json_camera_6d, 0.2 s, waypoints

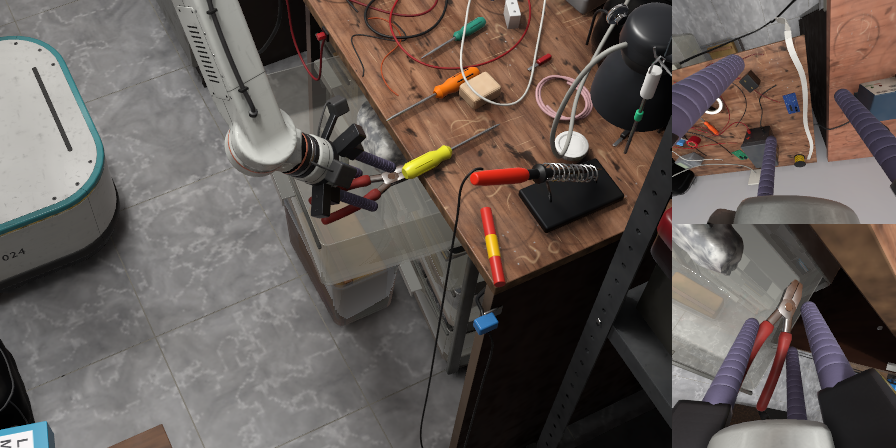R 55 -64 1658, 65 20 73, 68 -59 -44, 58. L -181 -804 1768, 0 54 84, -44 -75 49, 116. Camera 2041, 0 -54 -84
{"right": {"position": [0.055, -0.064, 1.658], "rotation": [-0.342, -0.785, 0.516, 0.680, -0.586, -0.441], "gripper": 0.058}, "left": {"position": [-0.181, -0.804, 1.768], "rotation": [-0.899, 0.368, -0.239, -0.438, -0.755, 0.488], "gripper": 0.116}}

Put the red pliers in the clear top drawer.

{"right": {"position": [0.073, -0.059, 1.735], "rotation": [-0.340, -0.785, 0.518, 0.680, -0.586, -0.441], "gripper": 0.044}, "left": {"position": [-0.181, -0.804, 1.767], "rotation": [-0.899, 0.368, -0.239, -0.439, -0.754, 0.489], "gripper": 0.116}}
